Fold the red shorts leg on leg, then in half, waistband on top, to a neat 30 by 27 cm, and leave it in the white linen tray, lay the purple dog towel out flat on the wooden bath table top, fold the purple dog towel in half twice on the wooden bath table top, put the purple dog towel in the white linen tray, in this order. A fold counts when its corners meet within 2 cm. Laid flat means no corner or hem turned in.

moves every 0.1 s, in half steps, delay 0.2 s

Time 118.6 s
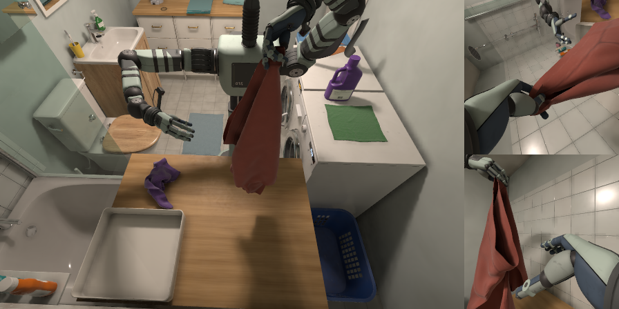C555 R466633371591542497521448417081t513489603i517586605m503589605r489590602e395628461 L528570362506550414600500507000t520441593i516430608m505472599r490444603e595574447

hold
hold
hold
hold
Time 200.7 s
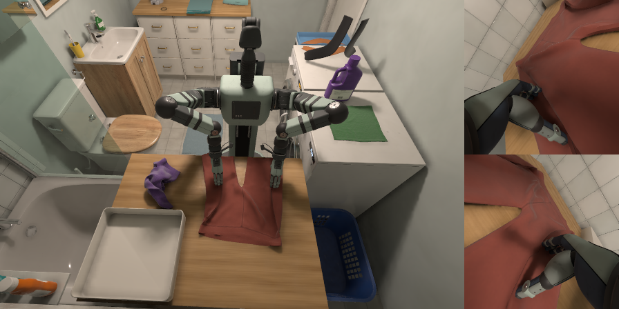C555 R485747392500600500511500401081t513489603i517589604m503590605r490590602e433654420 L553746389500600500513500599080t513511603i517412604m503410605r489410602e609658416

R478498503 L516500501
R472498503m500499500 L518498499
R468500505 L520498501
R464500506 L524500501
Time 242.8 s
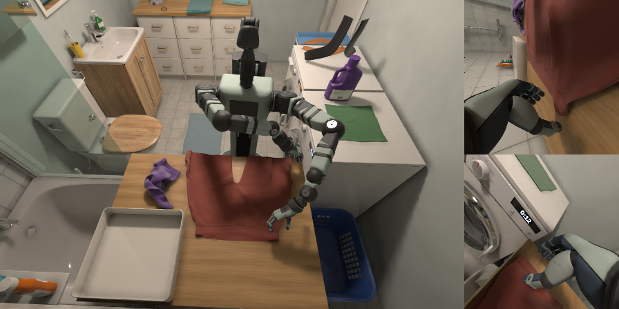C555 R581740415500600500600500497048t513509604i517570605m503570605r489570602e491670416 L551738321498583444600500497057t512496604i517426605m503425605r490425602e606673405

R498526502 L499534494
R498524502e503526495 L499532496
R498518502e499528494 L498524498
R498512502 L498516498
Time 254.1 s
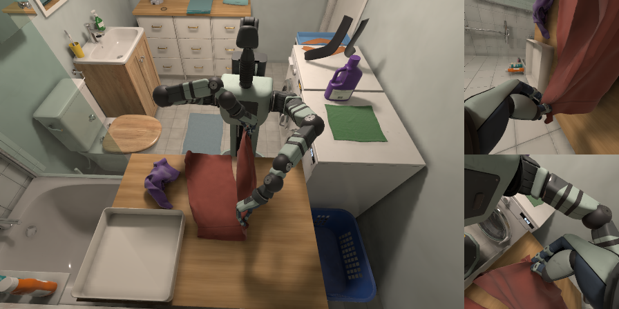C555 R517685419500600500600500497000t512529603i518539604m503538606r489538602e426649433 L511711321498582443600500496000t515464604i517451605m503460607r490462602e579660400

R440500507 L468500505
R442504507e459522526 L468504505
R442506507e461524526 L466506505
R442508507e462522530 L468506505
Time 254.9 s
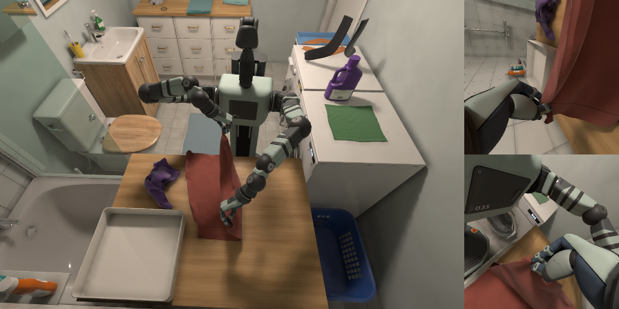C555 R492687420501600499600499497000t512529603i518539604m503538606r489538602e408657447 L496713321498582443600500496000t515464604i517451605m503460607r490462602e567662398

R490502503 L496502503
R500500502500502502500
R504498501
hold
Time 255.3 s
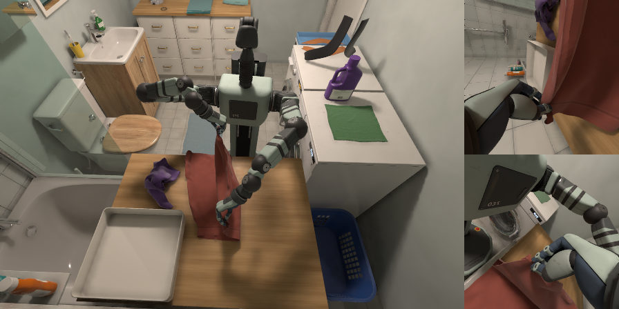C555 R487688421500600500600500497000t512529603i518539604m503538606r489538602e406659449 L493714322498582443600500496000t515464604i517451605m503460607r490462602e565662398

hold
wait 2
R505498503 L505498503
hold
hold
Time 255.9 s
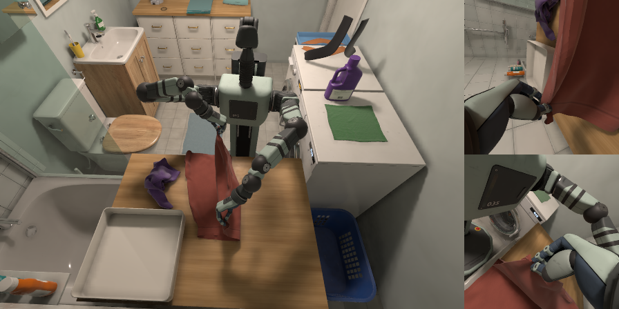C555 R487688421500600500600500496000t512529603i518539604m503538606r489538602e406658449 L493714321498582443600500496000t515464604i517451605m503460607r490462602e565662398

L502498502
hold
hold
hold
hold
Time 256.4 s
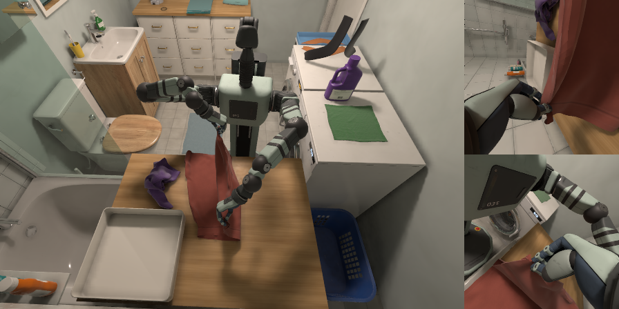C555 R488688421500600500600500496000t512529603i518539604m503538606r489538602e406658449 L494714321498582443600500496000t515464604i517451605m503460607r490462602e566662398

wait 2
R496502503 L499500504
R488506504 L494504503
R479512505 L488508504
R470516504 L484510504
R464520505 L480512503
R463524508 L478514503
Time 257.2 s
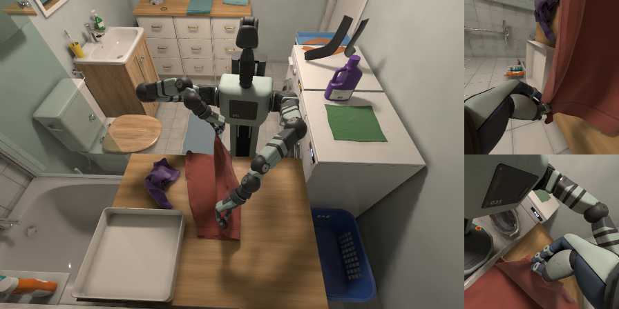C555 R484690421500600500600500496000t512529603i518539604m503538606r489538602e403661452 L492715322498582443600500496000t515464604i517451605m503460607r490462602e564664398

R463524508 L479516505
R464526505 L480514503
R466528505 L482516503
R466528505 L482516505
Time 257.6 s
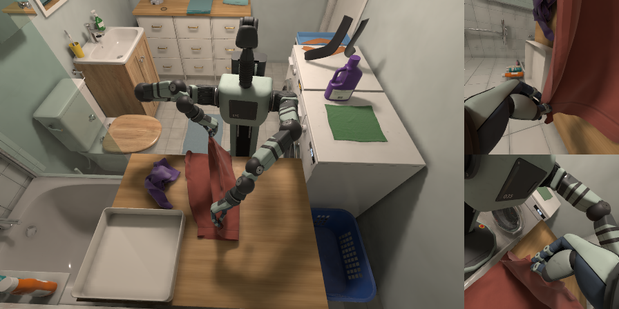C555 R475696422500600500600500496000t512529603i518539604m503538606r489538602e399666458 L486719322498582443600500496000t515463604i517451605m503460607r490462602e559666398

R467528507 L482516505
R469528507502498500500 L484516502
R470530504 L484518504
R472532504 L486516504
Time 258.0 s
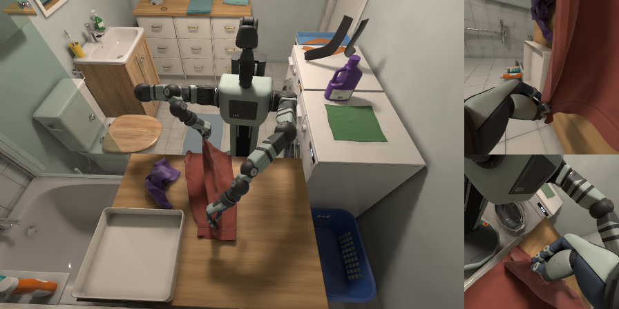C555 R467702422500600500600500496000t512529603i518539604m503538606r489538602e395670464 L482722322498582443600500496000t515463604i517451605m503460607r490462602e554669398

R475532506 L486516504
R475532506 L486518502500498500500
R475534506 L486518504
R475536506 L488518504500500500500
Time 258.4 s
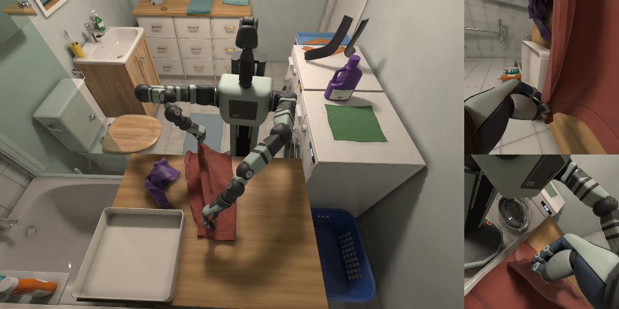C555 R461709423501600500600499497000t512529603i518539604m503538606r489538602e394674468 L478726322498582443600500496000t515463604i517451605m503460607r490462602e552672398

R477538506 L488518504
R479538505 L490518503
R479538505 L490518503
R481540505 L490518503
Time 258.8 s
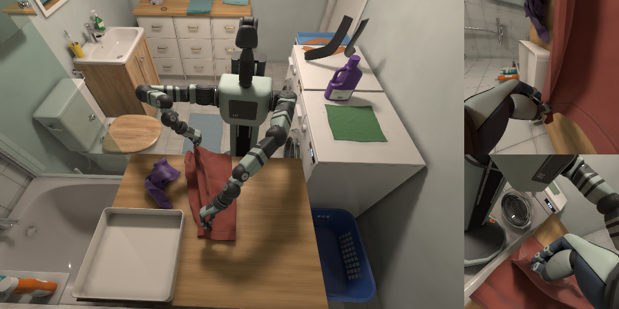C555 R454719423501600500600499496000t512529603i518539604m503538606r489538602e392679474 L475731323498582444600500496000t515463604i517451605m503460607r490462602e547676398

R482538505 L492516503
R486532504 L494516503
R490522503 L498512502
R494516503 L499506504
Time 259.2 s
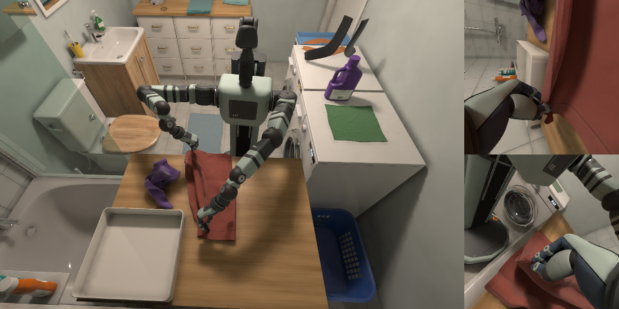C555 R450727424500600500600500496000t512529603i518539604m503538606r489538602e391682477 L472735323498582443600500496000t515463604i517451605m503460607r490462602e543680399

L501502504
hold
hold
hold
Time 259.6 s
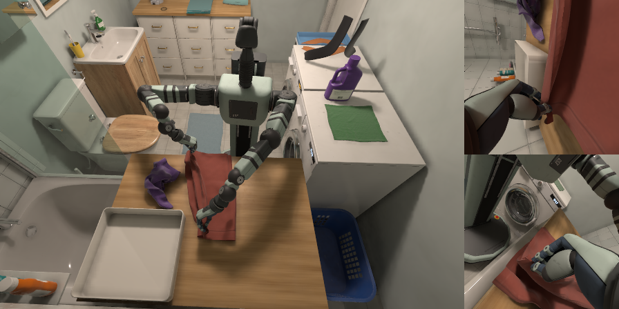C555 R448731424500600500600500496000t512529603i518539604m503538606r489538602e391683477 L471737323498582443600500496000t515463604i517451605m503460607r490462602e543681399

hold
hold
L505498503
hold
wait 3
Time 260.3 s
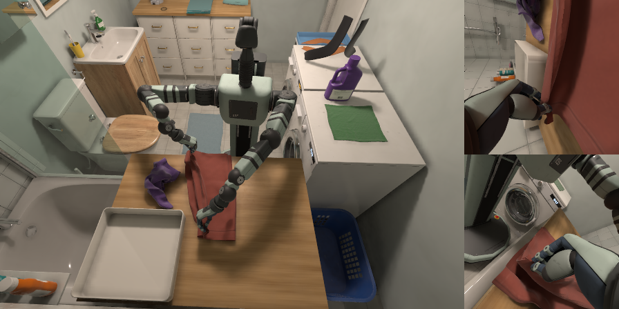C555 R448731424500600500600500496000t512529603i518539604m503538606r489538602e391683477 L471737323498582443600500496000t515463604i517451605m503460607r490462602e543681399

hold
R500502502500500498500 L503500504
R500506502499500494500 L503502504
R498510502500500490500 L501506504
R494514503500500486500 L499508504
R495518505499500482500 L496510503
R493520505499500482500 L496512503
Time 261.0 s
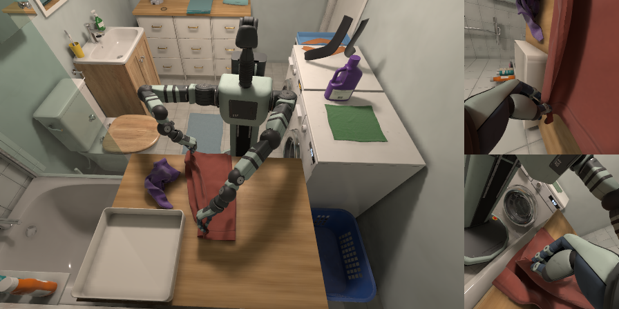C555 R448732424506600500600494496000t512529603i518539604m503538605r489538602e391685480 L471738323498582443600500496000t515463604i517451605m503460607r490462602e542682399

R492520503499500480500 L497514505
R494520503499500480500 L499512504
R494522503499500480500 L498512502
R494520503499500480500 L496512503
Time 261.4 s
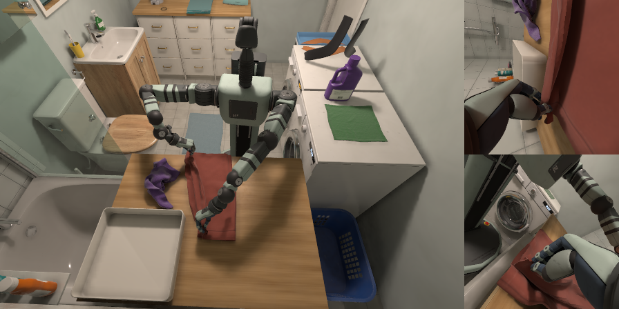C555 R446737424521598499598479497000t512529603i518539604m503538606r489538602e391687484 L469741323498582443600500496000t515463604i517451605m503460607r490462602e540685400

R494518503499500482500 L497512505
R494516503500500486500i496475484 L499510504
R496512503499500490500 L501508504
R498508502499500492500 L503504504
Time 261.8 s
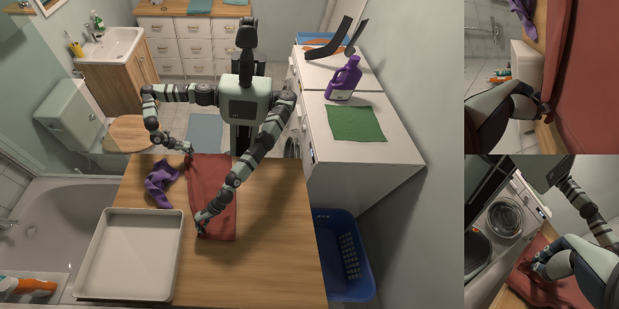C555 R445742424535594499594465497000t512529603i518539604m503538606r489538602e391689486 L468744323498582443600500496000t515464604i517451605m503460606r490462602e537688401

hold
L503500504
hold
hold
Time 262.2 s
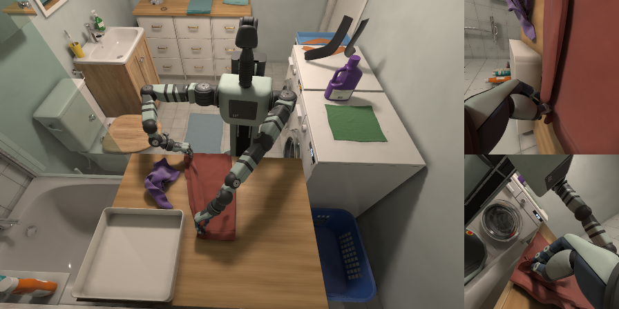C555 R444743425539592499592461497000t511529603i518539604m503538606r489538602e391689486 L468745323498582443600500496000t515464604i517451605m503460606r490462602e536690402

hold
Rt507539476i496476484m502487491 Lt505461471i499525487m502515490r500499500
Rt505529485i498486492m501496495r499507502 Lt502473484i500515493m501505495r499492502
Rt502505498i500508501m500511500r499516502 Lt499502498i500495499m500483501r499482502
Rt501485501i500523501m500521500r499522501 Lt498525500i499481500m500471500r498469501
Rt501481502i500523501m500525501r500520500 Lt497531500i498479500m501476499r500479499
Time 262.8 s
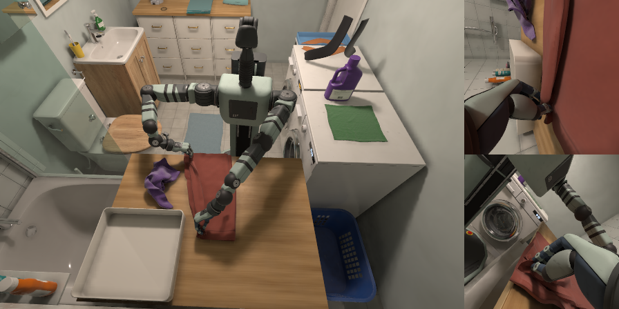C555 R444743425539592499592461497000t511530603i518540605m503540605r489541603e391689486 L468745323498582443600500496000t515463604i519450605m503458606r489458603e535690402

Rt501480501i499522499m500519499r502510499 Lt498530500m501484498r501489498
Rt500491500i500509499m500509499r501507499 Lt499513500i500494500m500493499r502494498
Rt500498500r501504499 Lt500502500m500497500
hold
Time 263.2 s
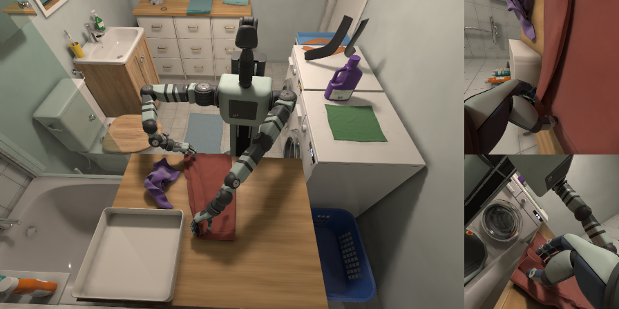C555 R444743425539592499592461497039t513513604i517565605m503565605r489562603e391689486 L467745323498582443600500496049t513492604i517430605m504432605r489434603e535690402

hold
hold
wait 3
R496492503t500497500i500503501m500503501r500504500 L503488506t500503500i500497500m500497500r500497500
R488484504t500493500i500507501m500507501r500507500 L501476506t500506500i500494500m500493500r500493500
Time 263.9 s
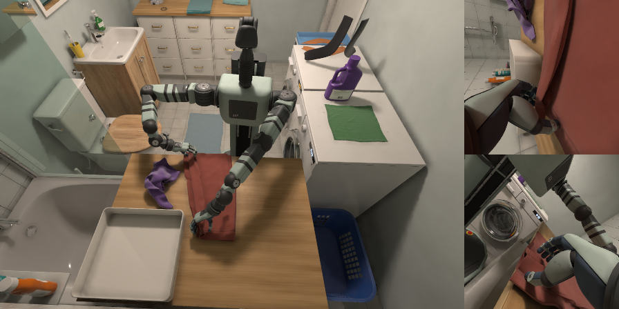C555 R444743425539592499592461497041t513513605i518566605m503566605r490566602e391689486 L468745323498582443600500496049t513492604i517430605m503430605r490430602e535690402

R480474503t500490500i500510500m500510500r500510500 L501462508m500494500
R474468502500502500500r500508500 L504454512502498500500e506470497
R474464502501508504500 L510446513505492503500e517466493
R478464501501512508500 L515444518509486509500e535454489
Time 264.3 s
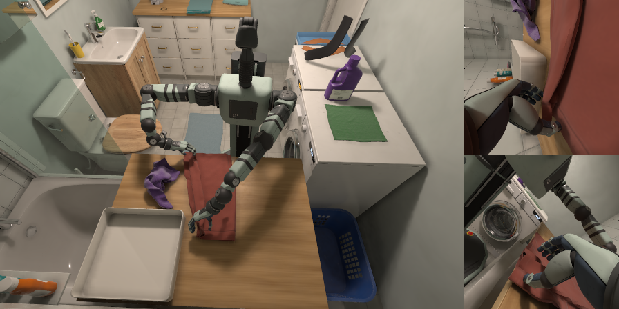C555 R441740425539592499592461497052t512507605i518572606m503572606r490572602e391689487 L467741323498582443600500496058t513496604i517425605m503425605r490424602e536686402

R482464501501514510500 L528444524512482510500e554448484
R482466499501516510500 L537446531512482510500
R483468496501516508500 L544448534512482510500
R485472494501516508500 L550450535511482508500
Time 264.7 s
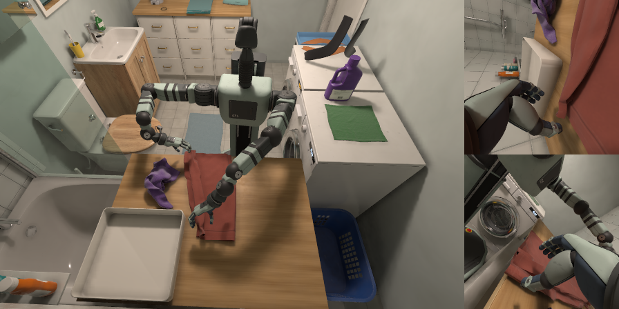C555 R435732425534594496593466488061t512502605i518576605m503576605r490577602e391689491 L471728327499586449600506508061t513497604i517424605m503424605r490423602e550673398

R489472494501514510500 L552456537511482508500
R491472493501514510500 L554462534512482510500
R493474491503518508500 L555470530512480510500
R497476490503520508500 L553476528511480508500
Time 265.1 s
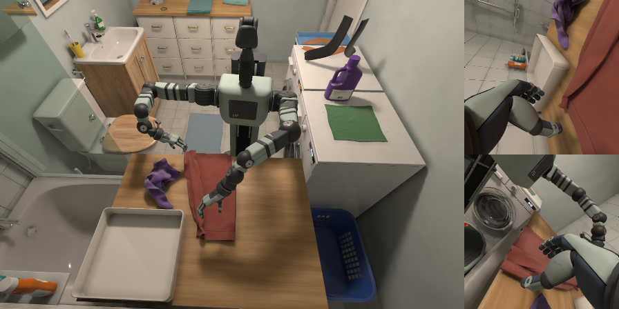C555 R431726423527596493593472476061t512502605i518577605m503576605r490577602e392689493 L482718335499590457597512523061t513497604i517424605m503424605r490423602e566664397

R497476490503522508500 L551476527511478506500
R496476488505522507500 L552478524511478504500e541490506
R498478486505524507500 L554480524511478504500
R500478484505524507500 L556484524511476504500
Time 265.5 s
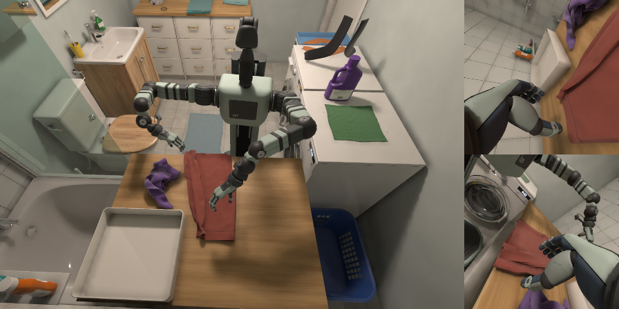C555 R429720421521598492589478461061t512502605i518577605m503576605r490577602e392689494 L493713341500594465591515539061t513497604i517424605m503424605r490423602e578661399

R499478482505524507500 L558482522509476507500
R499480480505524507500 L558482524509478507500
R499478478503524508500 L562484523511478504500
R499480478503524508500 L564486521511476504500
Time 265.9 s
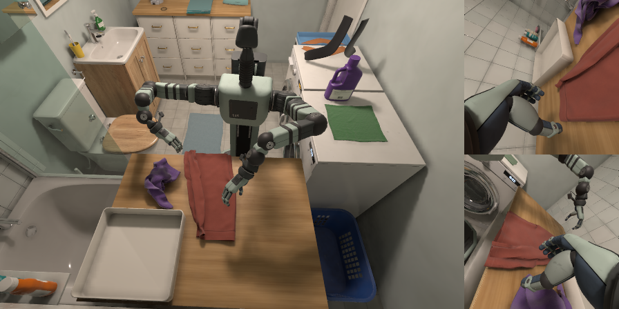C555 R428716416514599494582485444061t512502605i518577605m503576605r490577602e391687492 L505710346501596472581515556061t513497604i517424605m503424605r490423602e588658402

R498482476505524507500 L564488521511476504500e541500516
R498482474505524507500 L566488520511476504500
R500482472505522507500 L568492520511478504500
R502484471505522507500 L567492518509478507500
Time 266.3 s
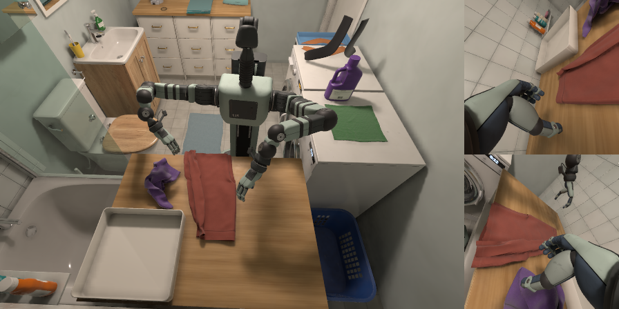C555 R428712411508600496571491430061t512502605i518577605m503576605r490577602e391684487 L519707351502598480569513571061t513497604i517424605m503424605r490423602e598657406

R502486473503522508500 L563494517509480505500
R500488476503518508500 L557496514509482503500
R499490482503514506500 L544498512507486503500
R500494488503510504500 L529498508505490503500
